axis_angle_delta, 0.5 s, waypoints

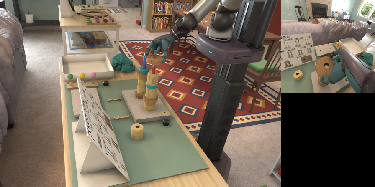R 452 71 337, 32 35 -88, 74 -67 0, 49, tips 15 3 125, 15 91 126, 7 44 63, -10 42 56, -22 41 51. Base. Camera 881 1063 773, -30 -81 -51, -95 31 8

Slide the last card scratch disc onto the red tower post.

position: -0.1 0.0 -3.9; rotation: 0.15 -0.39 0.91 0.1; gripper: 3.4; thumb: 0.1 1.2 0.0; index: 0.0 -1.1 0.1; middle: 0.0 0.0 0.0; ring: 0.0 -0.1 0.1; little: 0.0 0.0 0.0
base: 0.0 0.0 0.0
